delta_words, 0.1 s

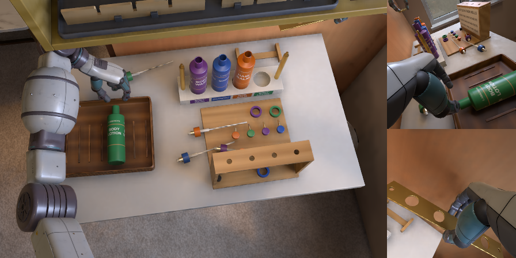R 416 926 706, -1 100 4, -27 -5 96, 40, tips 21 28 153, 30 88 155, 6 88 154. L -254 1104 504, 4 97 -24, -100 2 -8, 20, tips 21 -30 153, 22 -87 155, 9 -54 93. Base. Camera 1195, 0 94 34, 100 0 0

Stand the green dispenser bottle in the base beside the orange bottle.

R up 2 near 1 close 15t504537488i499475493m501487496 L left 10 down 6 near 1 tipnear 2 tipleft 1 open 1t500500500i500500500m500500500 B500500500
